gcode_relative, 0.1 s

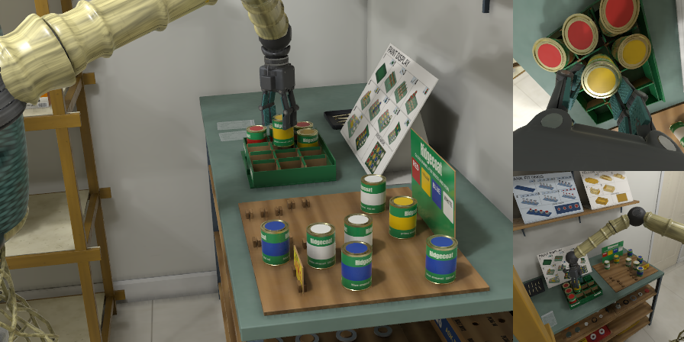R 901 31 977, 0 -1 -100, 23 -97 1, 56. Base. Camera -255 -1405 1574, 55 74 -37, 79 -61 -5

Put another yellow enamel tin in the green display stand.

G91 G1 X-0.2 Y-0.2 Z-12.7 A0.0 B0.0 C0.0 S43.2
